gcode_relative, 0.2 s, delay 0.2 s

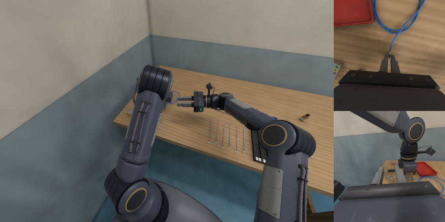R 503 238 179, -37 92 -15, 93 38 0, 32. L 547 367 38, 4 1 -100, 24 -97 0, 8. Camera 42 42 644, 58 35 -73, 51 -86 0

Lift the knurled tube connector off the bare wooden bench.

T1 G91 G1 X-0.3 Y1.4 Z-0.4
T2 G91 G1 X-4.9 Y-5.5 Z8.0 A0.1 B-1.0 C-7.8 S0.0
